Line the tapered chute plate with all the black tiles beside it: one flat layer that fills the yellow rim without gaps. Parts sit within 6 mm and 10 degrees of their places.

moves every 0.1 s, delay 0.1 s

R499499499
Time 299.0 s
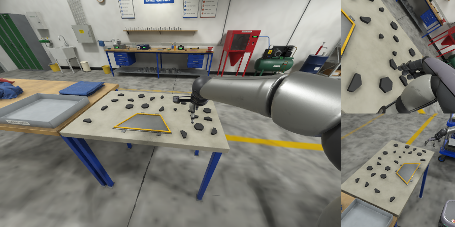C536 R525580356500600500513500599081t513490603i518589604m503590605r489590602e550521264 E508536

B502501500
B508505500
B515510500
R498501503 B523515500
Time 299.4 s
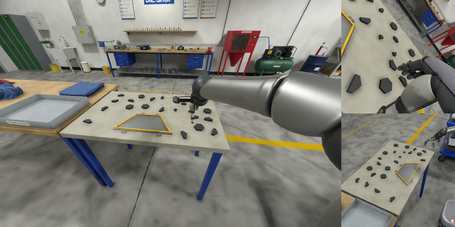C536 R525580356500600500513500599081t513490603i518589604m503590605r489590602e549521265 E508536

B531520500
B538525499
B543528499
B548531500
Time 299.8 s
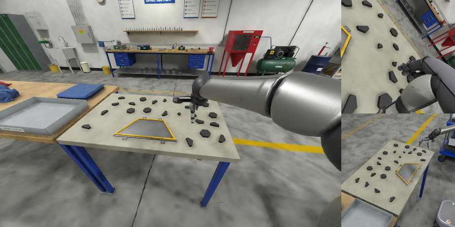C536 R525580356500600500513500599081t513490603i518589604m503590605r489590602e550521264 E508536

B553534500
B556536499
B558537499
B559538499
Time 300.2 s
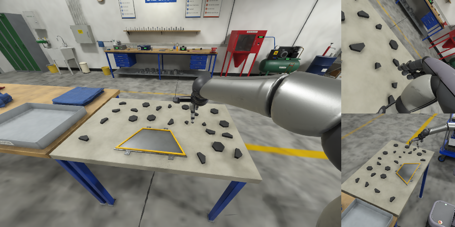C536 R525580356500600500513500599081t513490603i518589604m503590605r489590602e550521264 E508536

B559539500
B558538500
B556536499
B552534499
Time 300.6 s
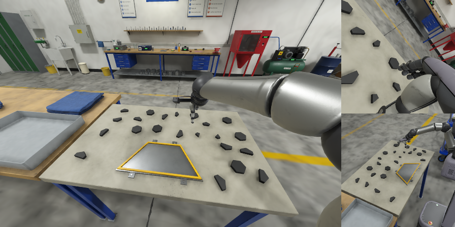C536 R525580356500600500513500599081t513490603i518589604m503590605r489590602e550521263 E508536

B548531500
B543528500
B538524499
R500499498 B531520499
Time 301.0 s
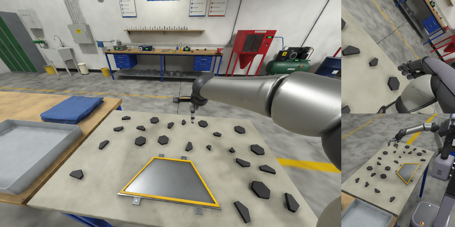C536 R525580355500600500513500599081t513490603i518589604m503590605r489590602e550521263 E508536

B524515500
B516510500
B508505500
hold
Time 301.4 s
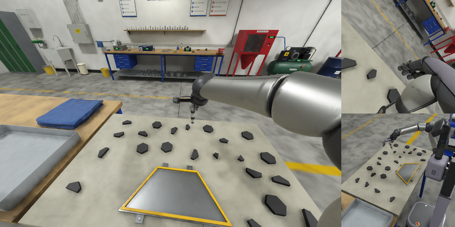C536 R525580355500600500513500599081t513490603i518589604m503590605r489590602e550521263 E508536

hold
hold
hold
hold
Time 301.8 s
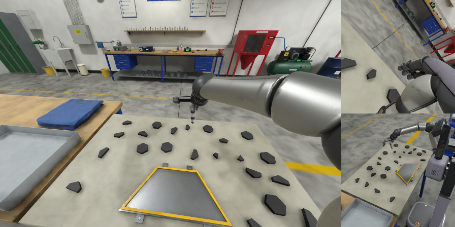C536 R525580356500600500513500599081t513490603i518589604m503590605r489590602e550521264 E508536

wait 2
E497502
E479516
E449539
E419562
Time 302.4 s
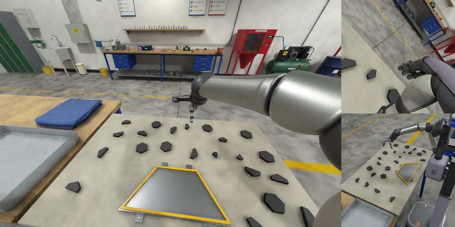C538 R519580357500600500509500600081t513490603i518589604m503590605r489590602e548520266 E505538

E404573
E410568
E437548
hold
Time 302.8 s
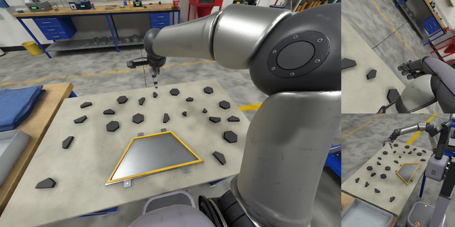C554 R471574358500600500472500596081t513490603i518589604m503590605r489590602e531514284 E484554

hold
hold
hold
hold
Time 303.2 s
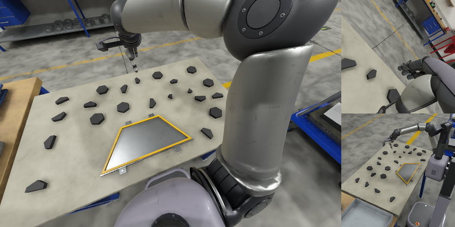C558 R461572356500600500464500593081t513490603i518589604m503590605r489590602e526513287 E479558

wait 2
Rm500497500
Ri498500500m500480498r500487501
Ri496500500m501457483r500463494
Ri495500500m502453463r502447471
Rm501470463r502459456
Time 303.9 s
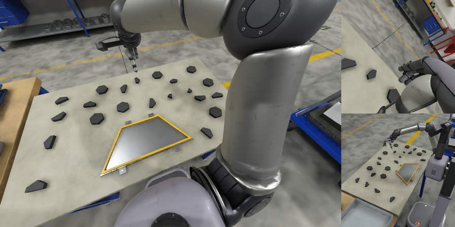C558 R461572356500600500464500593066t513490603i514589604m504548589r489553595e526513287 E479558

Rm501489477r502482463
Rr501496482
Rm500499495r500499494
Rr500500496
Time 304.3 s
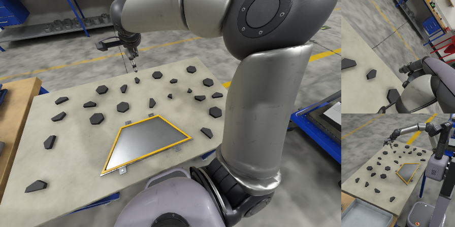C558 R461572356500600500464500593060t513489603i513587604m505537565r492533559e526513287 E479558

R504500500500502500500
R516500504498508500500e507499500
R538501510497517500500e517499501
R563503515495529500500e529499502
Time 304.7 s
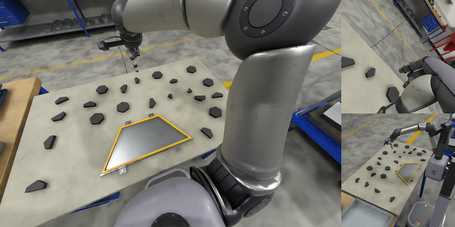C558 R465573358500600498471501596060t513489603i513587604m505537562r491534556e528513288 E479558

R589507517493540500500e540500501
R610512515492551500500e549502500
R626517509493559500500e557505498
R634523500495565499500e562509497
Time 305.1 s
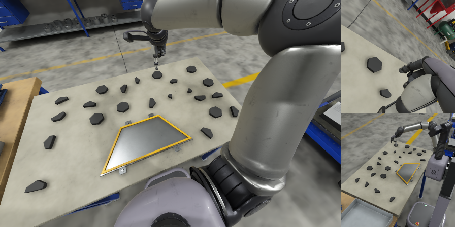C558 R496576363496600491520509598060t513489603i512587604m505537562r491534556e543513288 E479558

R635529489497567498500e564514496
R627533480499566496500e562519495
R614536472501561494500e557523494
R597535469503554492500e550525494
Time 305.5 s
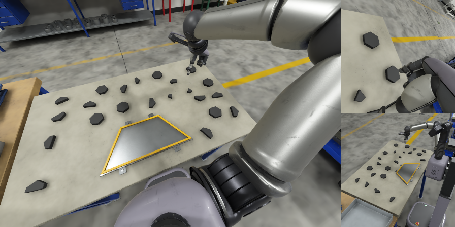C558 R537586358492599493579511561060t513489603i512587604m505537562r491534556e562518286 E479558

R577531469504545492500e542524495
R557526473504535492500e532521496
R538518480503525494500e522515498
R522511487502515495500e512510500
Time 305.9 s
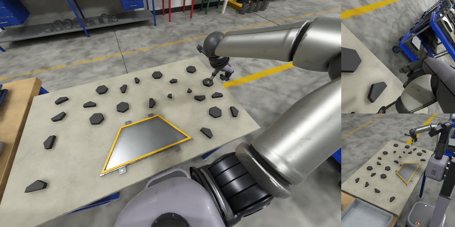C558 R558594350498600499597502523060t513489603i512587604m505537562r491534556e574525284 E479558

hold
hold
hold
hold
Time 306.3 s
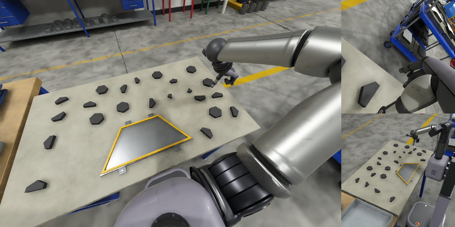C558 R561596349500600500599500516060t513489603i512587604m505537562r491534556e576526284 E479558

hold
hold
hold
R498498499
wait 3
R499501500t500501500i500499500
R500510500t500509501i500495501
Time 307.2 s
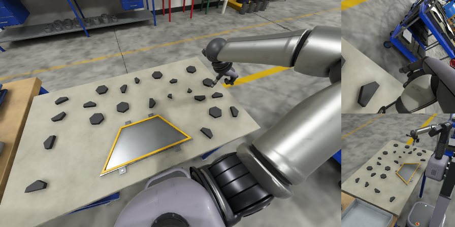C558 R561596349500600500599500516060t513489603i512587604m505537562r491534556e575526284 E479558

R501520501499499500500i500495501
R502531501t500508501i500497500
R502534502500498500500i500500499e502512512
R502527501i500502498
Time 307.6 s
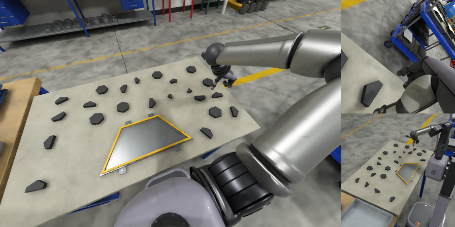C558 R561602349500600499599500517046t513499604i513578607m505537562r491534556e575528287 E479558

Ri500503498
R500506499
Rt500503500i500501500
Rt500510500i500492501m500500498r500500498
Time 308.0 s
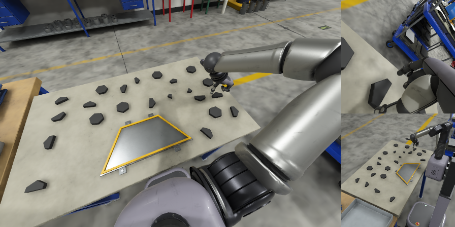C558 R562607349500600500598500518046t513500605i513580605m505537562r491534556e576530288 E479558

Rt500499500i500498500m501500500r500499500
R499501499t500497500
R499509499m500500501r500500501
R499518499499500501500t500503500i500497500
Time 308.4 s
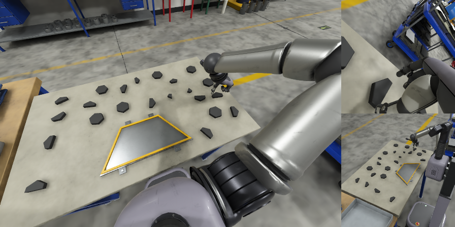C558 R562608349500600500598500518043t513501605i513577605m506537562r491533555e576530289 E479558

R499520500t500503500i500495500
R500516500i500495500
Rt500503500i500496500
Ri500495500
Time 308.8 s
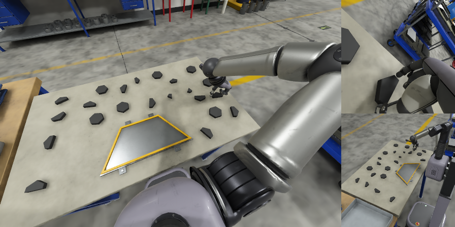C558 R562614349499600499598501518039t513503605i513573605m505537562r491534556e575532291 E479558

R499501499i500495500
Rt500502500i499500500
Rt500503500i500497500
Rt500508500i501492500m500500498r500500498
Rt500512500i501486499m500500497
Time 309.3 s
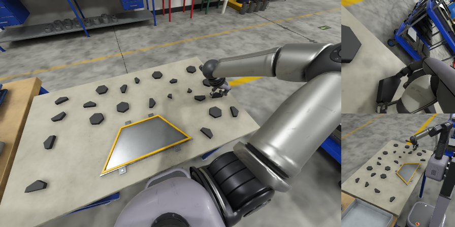C558 R562614349499600499598501518035t513506605i512570605m505537562r491534555e575532291 E479558

Ri501487499r500500497
Rt500513499i501486498m500500497
Rr500500498
R499498499t501513499i501487499m500500497r500500498
R499491499501500499500r500500498
